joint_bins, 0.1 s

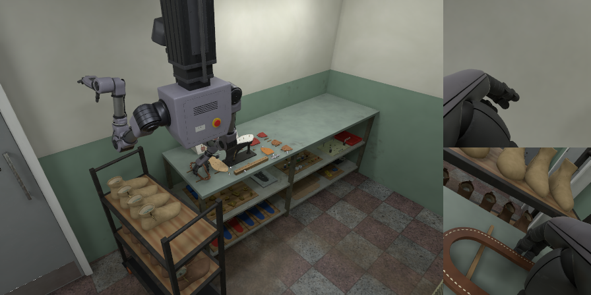R joints 7 5 61 50 -72 -99, 367 -193 18, -3 8 -100, 15 99 8, 80, tips 15 -3 125, 24 90 125, 5 93 125, -12 41 57, -27 39 52. L joints 44 12 138 1 -105 0, 514 339 733, 63 20 -75, -77 -1 -64, 96, tips 15 12 123, 26 -105 124, 5 -106 125, -16 -106 122, -40 -102 103. Torso joints 718. Base. Camera -1024 551 1232, 70 -47 -54, -57 -82 -3

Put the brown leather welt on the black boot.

124 129 139 127 124 135 171 128 128 128 128 128 128 128 128 128 128 129 127 128 128 128 128 128 128 128 128 128 255 128 128 128 128 128 128 128 128 128 128 128 128 128 128 128 128 128 128 128
